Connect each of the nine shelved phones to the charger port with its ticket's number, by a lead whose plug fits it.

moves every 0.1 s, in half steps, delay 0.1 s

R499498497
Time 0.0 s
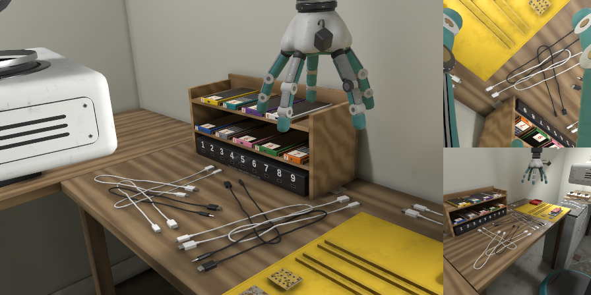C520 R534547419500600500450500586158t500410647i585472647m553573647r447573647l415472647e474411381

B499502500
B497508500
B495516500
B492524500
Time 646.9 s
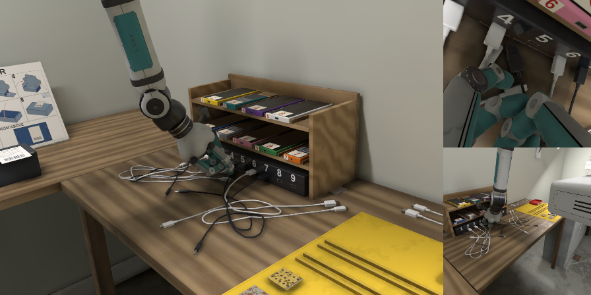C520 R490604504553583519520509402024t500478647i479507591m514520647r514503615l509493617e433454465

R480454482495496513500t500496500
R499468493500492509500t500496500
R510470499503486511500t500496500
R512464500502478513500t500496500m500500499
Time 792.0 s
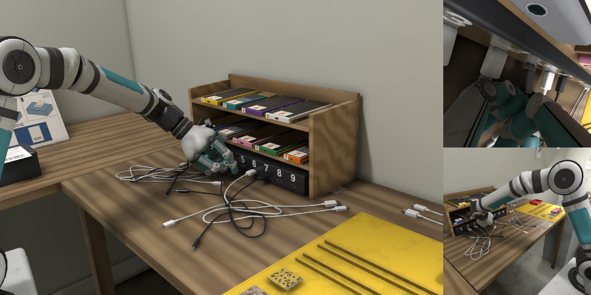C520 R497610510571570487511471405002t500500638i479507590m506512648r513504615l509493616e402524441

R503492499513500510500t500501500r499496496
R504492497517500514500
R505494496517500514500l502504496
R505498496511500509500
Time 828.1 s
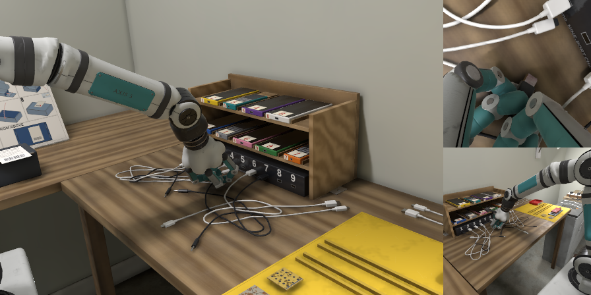C520 R488612499522589541570515430014t500485632i479507591m508514632r514501616l509490617e398517419

Rm502501501
Rt500499500l501502499
Rm502501501
Rt500499500
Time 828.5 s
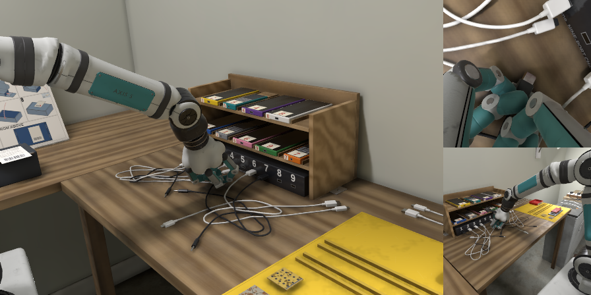C520 R488612499522589541570515430016t500484633i479507591m510515633r514501616l509489617e398517419

Rt500499500m501501501
Rm501501501
Rt500499500m501501501
Rt500499500m501501501
Rm501501501
Rt500499500m501501501
Rt500499500m501501501
Rt500485505m506508507r497486485l506513486
R499490497t500479507r497485484l506515484
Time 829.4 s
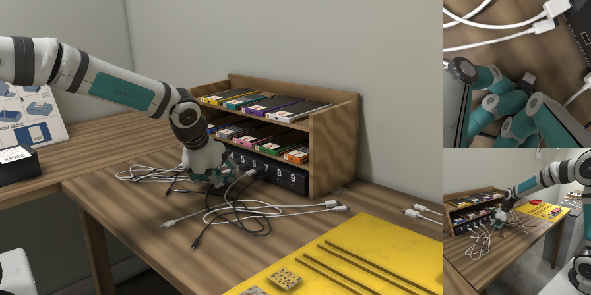C520 R488612499522589541570515430020t500481633i480507591m513517636r514501616l509490617e398517419

R497482496i501500502m505507506r497485483l506514484
R494476490501502498500m504506505l506514484
R490474485502502497500t500497501m504506505
R484480475506504494500r497485483
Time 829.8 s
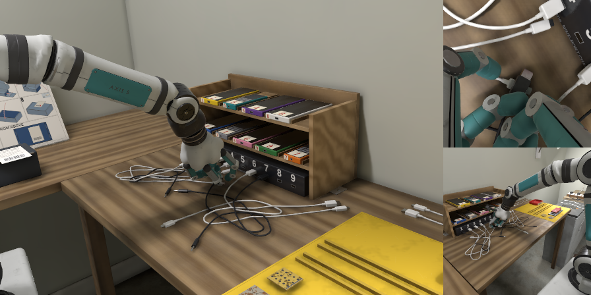C520 R487609498523588541569514430041t500461640i479507590m519526644r514500615l509491616e396516418

R481488469507508492500t500499501
R482490471505508491500t500499501
R485492478504504493500t500498501
R491496488502502497500t500498501
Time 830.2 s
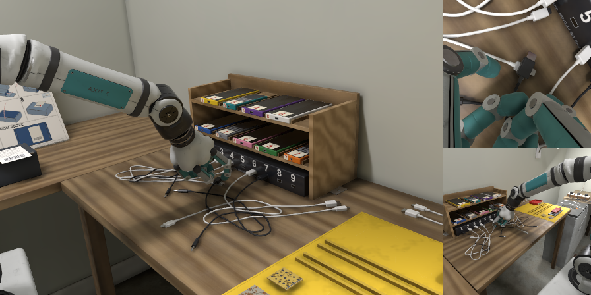C520 R484606492530585543567513427044t500460641i479507590m521529646r514500615l509491616e388515412

Rt500498501
Rt500498502
Rt500498502
Rt500498502
Rt500498501
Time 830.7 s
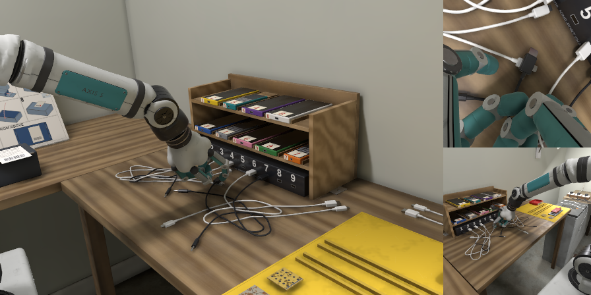C520 R483606491531585543567513427047t500456644i479507590m521529647r514500615l509491616e386515411

Rt500520501m494491501
Rt500520501
Rt500518501m493491501
Rt500506501m494492499
hold
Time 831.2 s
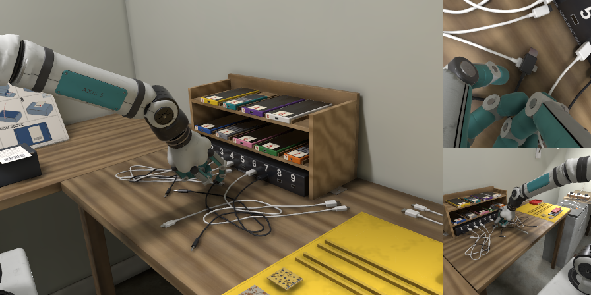C520 R483606491531585543567513427029t500474646i479507590m516522648r514500615l509491616e386515411

Rt500501500
hold
Rt500501499
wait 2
R505502503498502499500t500501499r499495496l502504496
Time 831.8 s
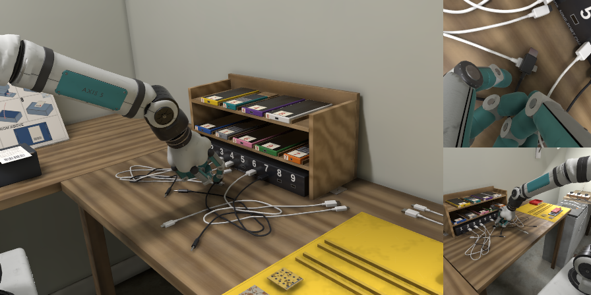C520 R483606491531585543567513427022t500477646i479507590m512517647r514500615l509491616e386515411

R509506509496504500500
R510512515496506500500t500501499
R510514515496506500500t500501499r499496496l502504496
R508514511t500501499
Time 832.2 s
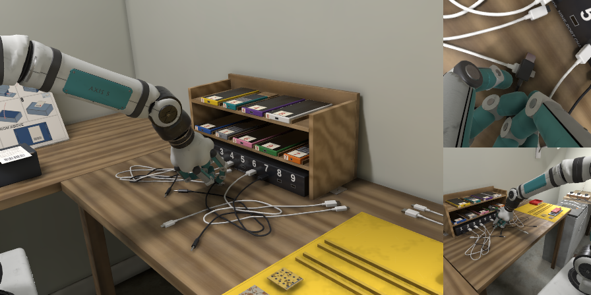C520 R485608494533586540564511424021t500478645i479507590m512517647r514501615l509490616e389515413

R504514505498502499500t500501499
R502508501t500502499
R501504498
R499502497t500501499
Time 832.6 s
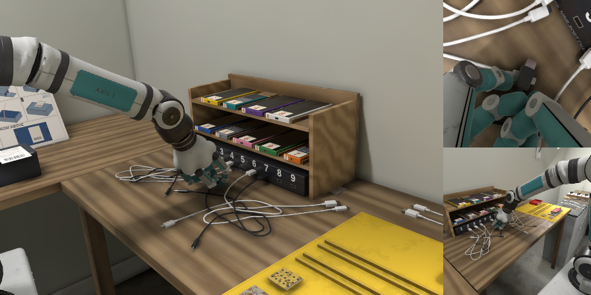C520 R486611495534586538563509423020t500480643i479507590m512517647r514501615l509490616e391515415

hold
hold
Rt500502502m499498500
Rt500502502
Rm499498500
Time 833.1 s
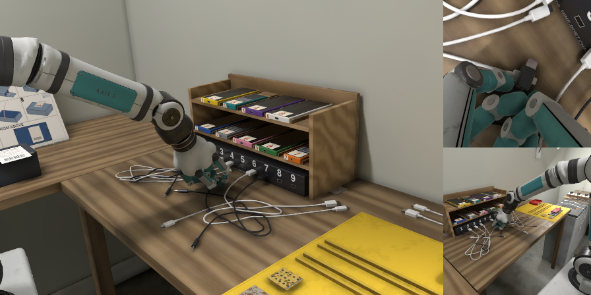C520 R486611495534586538563509423019t500481644i479507590m512516647r514501615l509490616e391515415

Rt500502501m498498500
Rt500502501
Rt500502501m498498500
Rt500502501
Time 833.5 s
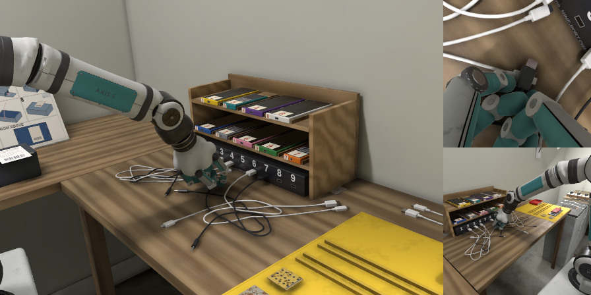C520 R486611495534586538563509423015t500484646i479507590m510514647r514501615l509490616e391515415

Rt500502501m499498500
Rt500503501m499498500
Rt500504500m499498500
Rt500506498m499498500
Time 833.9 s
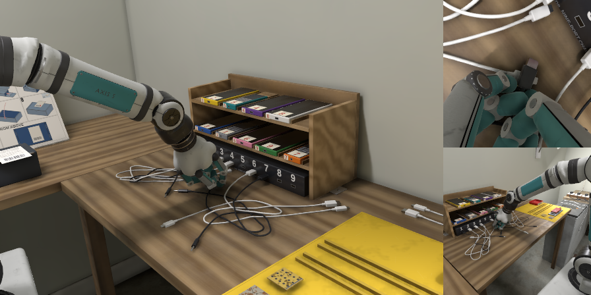C520 R486611495534586538563509423012t500487647i479507590m509512647r514501615l509490616e391515415

Rt500508496m499498500
Rt500508496m498498500
Rt500508496m498498499
Rm498497499
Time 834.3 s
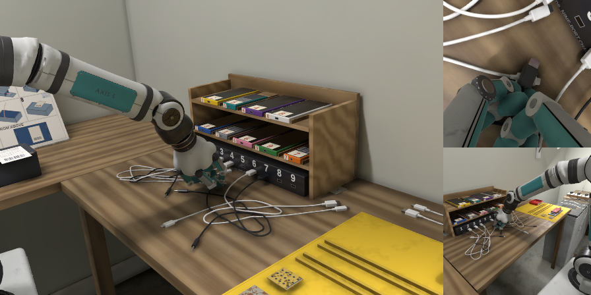C520 R486611495534586538563509423006t500494644i479507590m507510647r514501615l509491616e391515415

Rt500508495m498497498
Rl502504496
R499494497
R499488497t500506497
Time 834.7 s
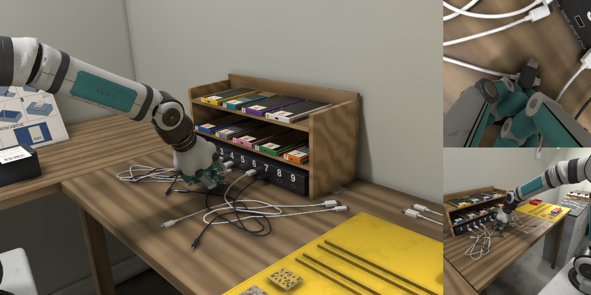C520 R486611495534586538563509423005t500495643i479507590m507511647r513502616l509491617e391515415

R499484497t500503498
Rt500501499
R500494500
hold
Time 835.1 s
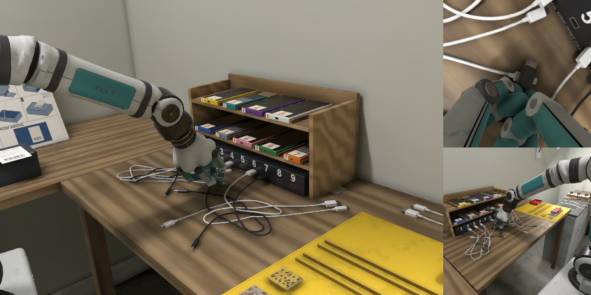C520 R486609495534586538563509423005t500495643i479507590m507511647r513502616l509491617e391515414

hold
R503498502501508498500
R508500511501514494500
R513500521499522490500
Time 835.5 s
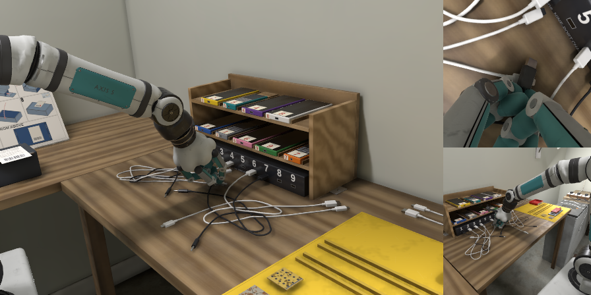C520 R487609497537585537559508420005t500495643i479507590m507511647r513502616l509491617e391515415

R516500525498528487500
R518500529497530485500
R518500529497530485500
R518500529497532485500
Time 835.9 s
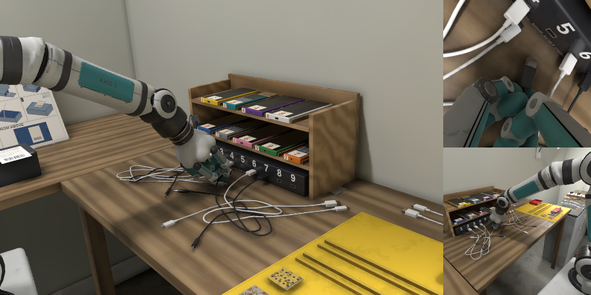C520 R492609503553581525541501409005t500495643i479507590m507511647r513502616l509491617e394516421

R517500528496530486500
R515498522497524489500
R512496516499518490500
hold
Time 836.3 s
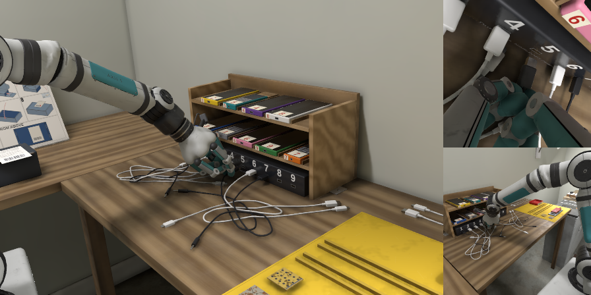C520 R495610508562578513525496403005t500495643i479507590m507511647r513502616l509491617e397518427

R501498498t500503498
Rt500505497
Rt500506496
Rt500508495
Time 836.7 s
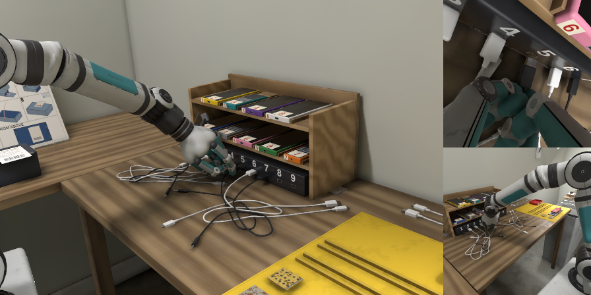C520 R495609508563576511522496403005t500495643i479507590m507511647r513502615l509491616e398519429

hold
R501500498498502499500t500506496
R503502499
hold
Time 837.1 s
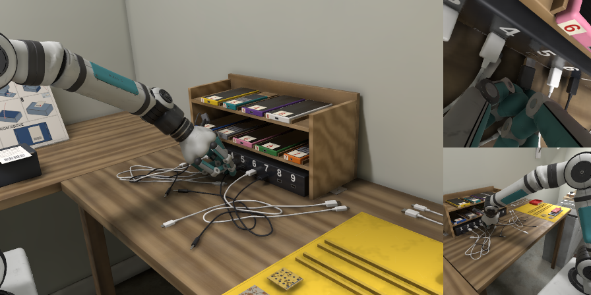C520 R496610508564576510522495403004t500497642i479507590m507511647r513502616l509491617e398519429

R503500499
R504500497
R502500497498500499500
R501500498
